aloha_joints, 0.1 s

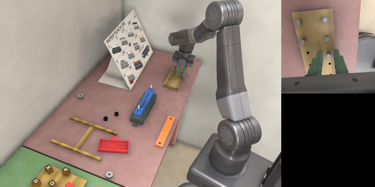R joints 32 42 81 0 56 -136, 469 -336 50, 0 0 -100, -97 -23 0, 22. Torso joints 383. Base. Camera 18 801 908, 40 -65 -65, -82 -57 7
[0.564, 0.736, 1.422, 0.001, 0.982, -2.365, 0.20, 0.383, 0.000, 0.000, 0.000]

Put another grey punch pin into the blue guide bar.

[0.563, 0.745, 1.426, 0.001, 0.968, -2.364, 0.20, 0.383, 0.000, 0.000, 0.000]
